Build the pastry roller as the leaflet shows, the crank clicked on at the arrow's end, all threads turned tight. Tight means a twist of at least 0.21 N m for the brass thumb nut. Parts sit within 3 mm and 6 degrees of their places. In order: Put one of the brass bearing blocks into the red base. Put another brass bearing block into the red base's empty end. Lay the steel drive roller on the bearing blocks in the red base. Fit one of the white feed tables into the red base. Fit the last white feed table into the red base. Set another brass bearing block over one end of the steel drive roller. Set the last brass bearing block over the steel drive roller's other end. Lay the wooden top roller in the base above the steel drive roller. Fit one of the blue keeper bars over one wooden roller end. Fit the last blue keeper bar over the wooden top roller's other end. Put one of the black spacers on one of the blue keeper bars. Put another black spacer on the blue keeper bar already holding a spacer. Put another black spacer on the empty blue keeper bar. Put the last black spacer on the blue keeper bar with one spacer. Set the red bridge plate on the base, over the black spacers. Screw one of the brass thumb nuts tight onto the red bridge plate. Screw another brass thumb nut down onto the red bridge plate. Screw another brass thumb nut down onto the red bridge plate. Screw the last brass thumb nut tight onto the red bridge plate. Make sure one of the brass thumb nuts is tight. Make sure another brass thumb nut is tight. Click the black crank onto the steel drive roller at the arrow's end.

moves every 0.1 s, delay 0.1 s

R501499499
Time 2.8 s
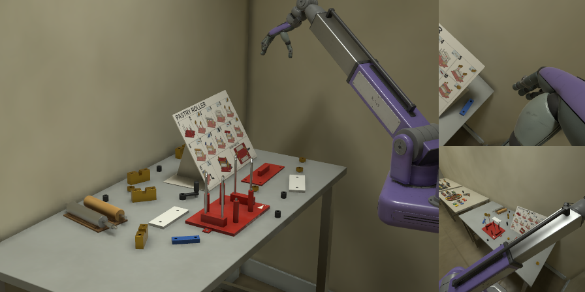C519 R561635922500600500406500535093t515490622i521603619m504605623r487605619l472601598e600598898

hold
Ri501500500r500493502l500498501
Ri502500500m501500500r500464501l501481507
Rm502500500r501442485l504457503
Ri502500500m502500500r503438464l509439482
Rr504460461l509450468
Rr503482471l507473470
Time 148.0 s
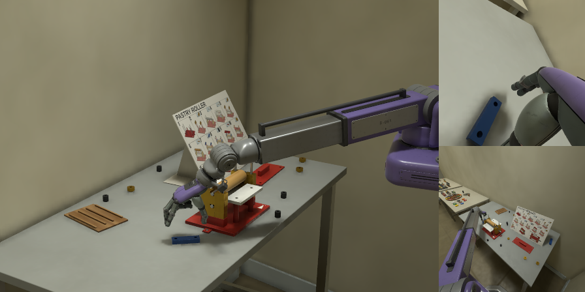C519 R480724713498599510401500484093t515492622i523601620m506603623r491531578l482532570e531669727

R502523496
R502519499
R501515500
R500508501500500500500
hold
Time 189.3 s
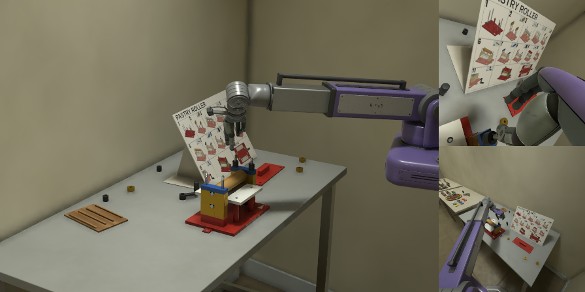C519 R513685789507600502487499599031t515524622i524571623m506571623r492532578l482532570e543638766

R469515527503483493500
R468526527503482493500
R469531526503482493500
R476526521503486495500
R489513511502493498500
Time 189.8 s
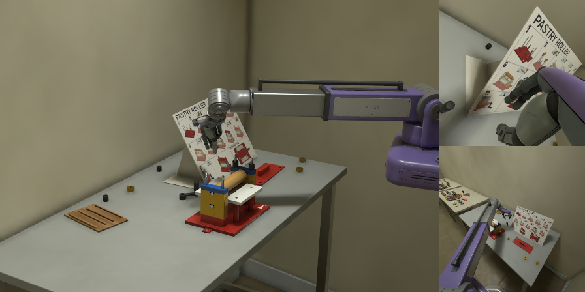C519 R497695803520597511458498591031t515524622i524571623m506571623r492532578l482532570e529645776

hold
hold
hold
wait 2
B502502500
B506508500
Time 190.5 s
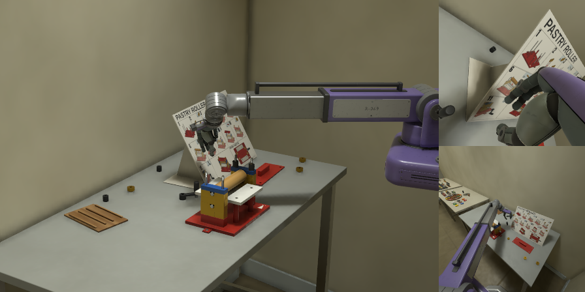C519 R496697805520597513455497589031t515524622i524571623m506571623r492532578l482532570e527649778

B514518500
B521528500
R498501499 B528535500
B533542500
B537548501
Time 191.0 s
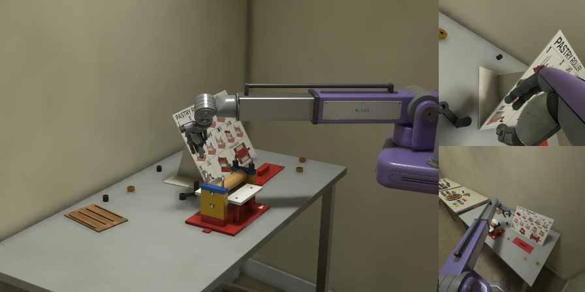C519 R485697798520597513455497589031t515524622i524571623m506571623r492532578l482532570e516649771

B539551501
B541553500
B542553500
B540551500
B538549500
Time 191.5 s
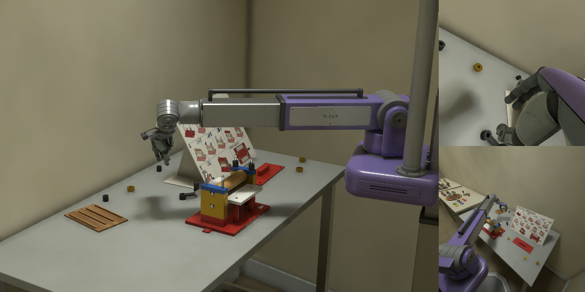C519 R456698779520597513455497589031t515524622i524571623m506571623r492532578l482532570e487649753

B533543500
B528537501
B523529501
B516520500
B508510500
